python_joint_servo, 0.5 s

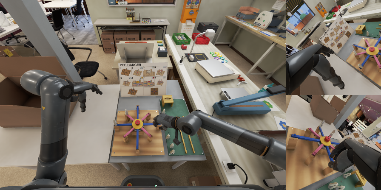R joints 14 65 -47 113 -120 26 172, 419 -97 135, 11 14 -98, 63 75 18, 13, tips 17 32 123, 25 62 124, 6 62 125, -13 40 67. L joints 6 19 4 140 31 -107 2, 460 253 342, -1 0 -100, -94 34 1, 96, tips 17 13 122, 29 -106 123, 6 -107 125, -18 -107 121. Torso joints 747. Base. Head 0 49. Camera 129 0 756, 66 0 -75, 0 -100 0
right.servo_j([0.249, 1.132, -0.821, 1.979, -2.093, 0.461, 3.000])
right.gripper.move(0.013)
right.move_thumb(0.017, 0.032, 0.123)
right.move_index(0.025, 0.062, 0.124)
right.move_middle(0.006, 0.062, 0.125)
right.move_ring(-0.013, 0.040, 0.067)
left.servo_j([0.108, 0.340, 0.063, 2.444, 0.534, -1.862, 0.037])
left.gripper.move(0.096)
left.move_thumb(0.017, 0.013, 0.122)
left.move_index(0.029, -0.106, 0.123)
left.move_middle(0.006, -0.107, 0.125)
left.move_ring(-0.018, -0.107, 0.121)
torso.move(0.747)
base.move(0.000, 0.000, 0.000)
head.move(-0.001, 0.848)

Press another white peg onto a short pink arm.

right.servo_j([-0.144, 1.108, -0.572, 1.951, -2.054, 0.365, 2.794])
right.gripper.move(0.015)
right.move_thumb(0.017, 0.031, 0.123)
right.move_index(0.024, 0.063, 0.124)
right.move_ring(-0.013, 0.040, 0.066)
left.servo_j([0.107, 0.340, 0.062, 2.445, 0.532, -1.861, 0.037])
